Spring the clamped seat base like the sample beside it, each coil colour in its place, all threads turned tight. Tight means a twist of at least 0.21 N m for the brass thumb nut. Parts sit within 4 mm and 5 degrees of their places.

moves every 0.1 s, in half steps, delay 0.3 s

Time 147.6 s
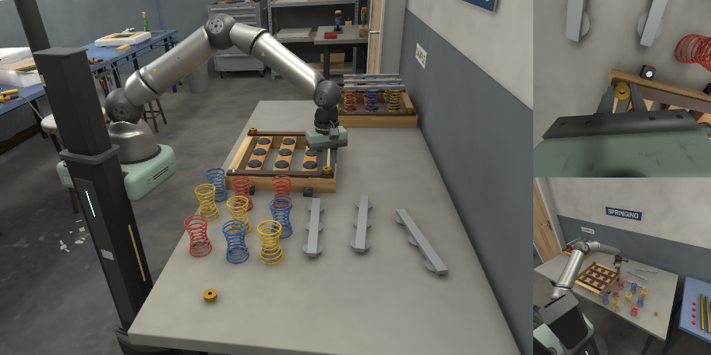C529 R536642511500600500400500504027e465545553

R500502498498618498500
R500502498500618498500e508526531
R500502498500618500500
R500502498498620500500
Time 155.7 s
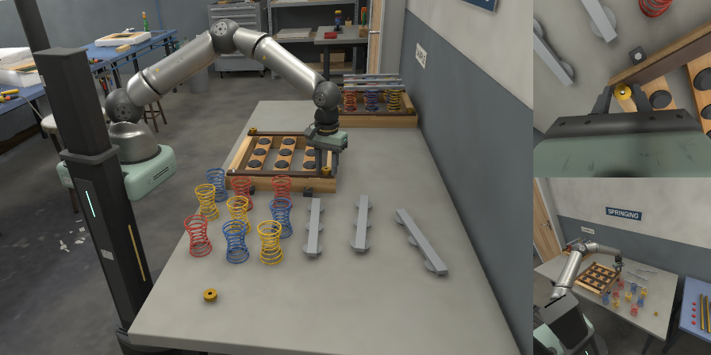C529 R536643511500600499418500557039e466549557

R500500500500500500475
R500500500500504500500
R500500500500516498500
R502500498500526498500
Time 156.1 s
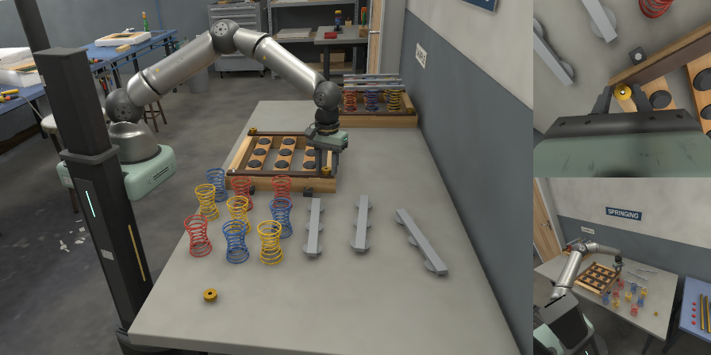C529 R536643511500600499418500557029e466549557

R502500498500532500500
R502500500500534500500
R502500500498534500500
R502500498498534500500
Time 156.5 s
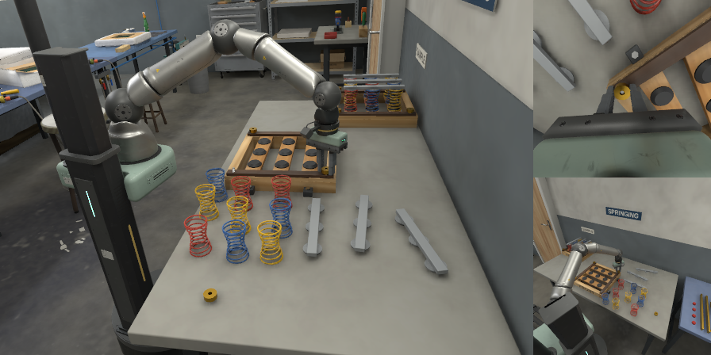C529 R536643511500600500428500570027e467550558

R502500498500534498500
R502500498500534498500
R502500498500526498500
R502500498498516500500
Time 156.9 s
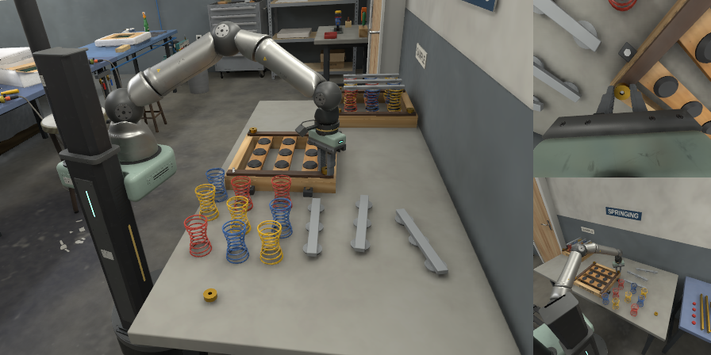C529 R536643511500600500448500586027e467551560

R500500500500500500500
hold
hold
hold
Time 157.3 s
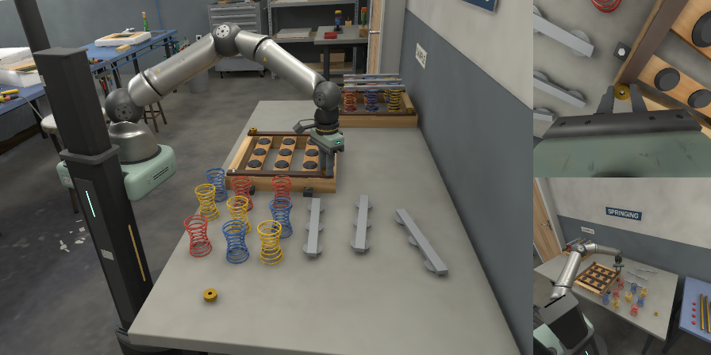C529 R536643511500600500458500591027e467552560

hold
R500500500500500500500
R500500500500512500500
R500500500500522500500
R500500500500518500500
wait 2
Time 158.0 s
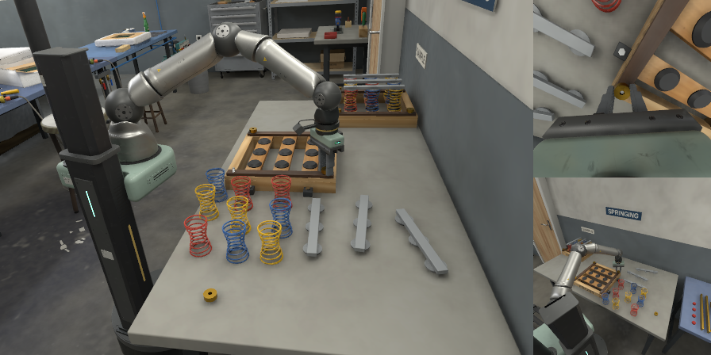C529 R536643511500600500462500593027e467552561

R500500500500516500500
R500500500500526500500
R500500500500520500500
hold
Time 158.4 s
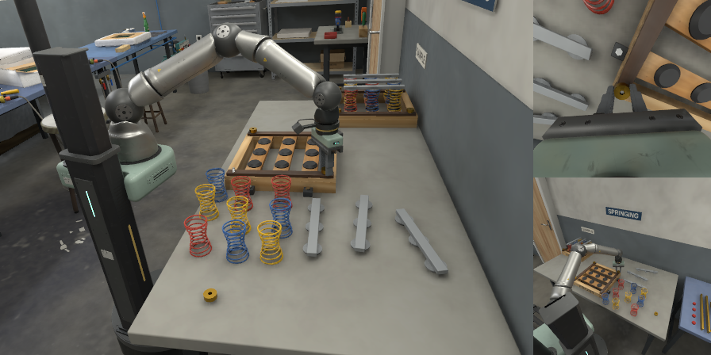C529 R536643511500600500468500595027e467552561

hold
R500500500500502500518
hold
hold
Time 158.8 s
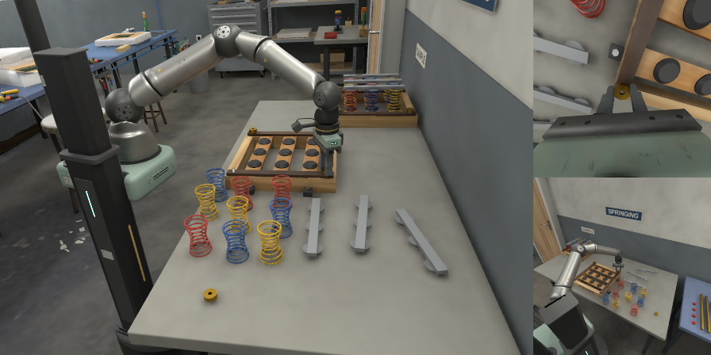C529 R536643511500600500477500597028e468553561

hold
R500498498
R498486498
R495468491500494500500
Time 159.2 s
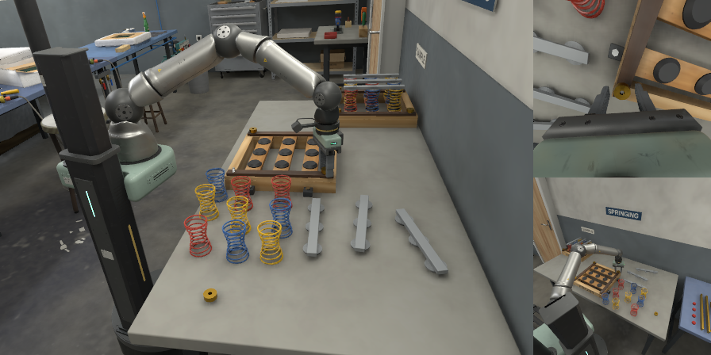C529 R536643511500600500478500598046e468553562

R481444475500478500500
R467428451500460500500
R448438426500440500500
R436464410500422500500
